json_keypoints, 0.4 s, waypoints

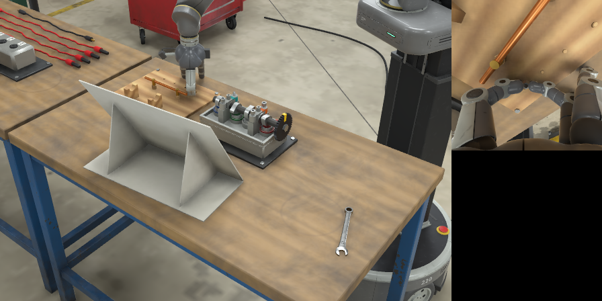R 594 -355 818, 0 0 -100, -44 -90 0, 8, tips 0 -18 157, 30 108 171, 0 13 159, -30 105 172. Base. Camera 1258 1239 1803, -36 -73 -58, -89 45 -1
{"arm": {"points": [594.9, -355.2, 938.3, 600.5, -342.7, 818.3, 588.3, -368.0, 818.4], "thumb": [0.0, -18.1, 157.2], "index": [30.3, 107.7, 170.5], "middle": [0.0, 13.3, 159.4], "ring": [-30.3, 104.8, 171.5]}, "base": [0.0, 0.0, 0.000]}

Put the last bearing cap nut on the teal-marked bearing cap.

{"arm": {"points": [591.6, -327.7, 995.0, 595.3, -318.7, 875.0, 587.3, -337.0, 875.0], "thumb": [0.0, -13.1, 155.2], "index": [30.3, 108.7, 169.8], "middle": [0.0, 7.0, 156.5], "ring": [-30.3, 94.7, 176.4]}, "base": [0.1, 0.0, 0.000]}
